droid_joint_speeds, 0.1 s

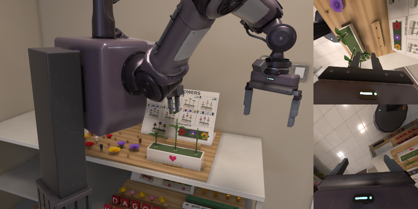R joints 27 138 -18 125 -77 43 110, 290 -440 398, 0 0 -100, 0 100 0, 110. L joints 106 31 -107 96 -71 16 66, 501 83 235, 0 -16 -99, 100 -1 1, 33. Torso joints 775. Base. Camera -395 -692 622, 68 68 -29, 71 -70 3

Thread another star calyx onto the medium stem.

[0.00, 0.00, 0.00, 0.00, 0.00, 0.00, 0.00, 0.00, -0.05, -0.70, 0.15, -0.35, -0.07, 0.13, -0.02, 0.72, 0.000, 0.000, 0.000, 0.00]
